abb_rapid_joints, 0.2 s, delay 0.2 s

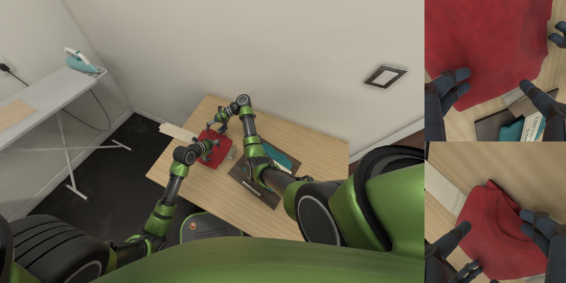R joints 3 27 75 67 -104 96, 606 -97 55, -5 42 -91, 11 -90 -42, 71, tips 0 -44 145, 12 43 146, -12 45 146. L joints -29 -6 117 30 -53 149, 466 -68 57, 24 -35 -91, 52 -74 42, 71, tips 0 44 146, 12 -43 146, -12 -44 147. Torso joints 576. Base. Camera 101 -11 766, 51 -8 -85, -15 -99 0
T_ROB_R: MoveAbsJ [3.4,26.5,74.7,66.7,-104.3,95.8], vmax, fine, tool0;
T_ROB_R: g_MoveTo 70.5;
T_ROB_R: Set_thumb [0.0,-43.9,145.4];
T_ROB_R: Set_index [11.5,43.0,146.5];
T_ROB_R: Set_middle [-11.5,44.5,146.4];
T_ROB_L: MoveAbsJ [-28.5,-5.7,117.0,30.3,-52.9,148.8], vmax, fine, tool0;
T_ROB_L: g_MoveTo 70.7;
T_ROB_L: Set_thumb [0.0,44.3,145.7];
T_ROB_L: Set_index [11.5,-43.2,146.4];
T_ROB_L: Set_middle [-11.5,-43.8,146.6];
Set_torso [575.8];
Set_base [0.0,0.0,0.0];

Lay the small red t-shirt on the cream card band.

T_ROB_R: MoveAbsJ [4.6,30.1,70.6,66.6,-103.5,95.6], vmax, fine, tool0;
T_ROB_R: g_MoveTo 70.4;
T_ROB_R: Set_thumb [0.0,-44.4,145.4];
T_ROB_R: Set_index [11.5,43.1,146.1];
T_ROB_R: Set_middle [-11.5,43.4,146.9];
T_ROB_L: MoveAbsJ [-25.4,-11.1,123.7,33.5,-56.0,145.9], vmax, fine, tool0;
T_ROB_L: Set_thumb [0.0,44.7,145.7];
T_ROB_L: Set_index [11.5,-43.8,146.3];
T_ROB_L: Set_middle [-11.5,-42.8,146.6];
Set_base [0.0,0.3,0.0];
